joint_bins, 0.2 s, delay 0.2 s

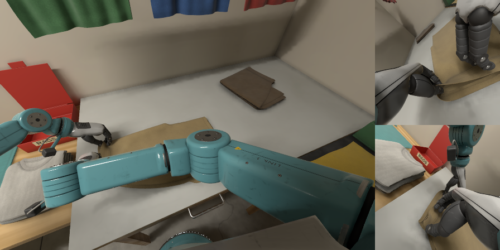R joints 65 -23 -89 74 22 -89 82, 383 223 890, 0 0 -100, 97 23 0, 45, tips 15 16 125, 21 77 126, 4 77 125. L joints 66 51 -73 82 99 -51 -47, 527 244 862, 0 0 -100, -42 91 0, 0, tips 17 -49 123, 22 -63 125, 5 -54 125. Torso joints 318. Base. Head -12 50. Camera 140 -16 1369, 63 -13 -77, -21 -98 0

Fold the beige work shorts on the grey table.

127 128 127 126 127 131 128 120 128 128 128 128 128 128 128 128 128 128 128 128 128 128 128 128 1 128 128 128 128 128 128 128 128 128 128 128 128 128 128 128
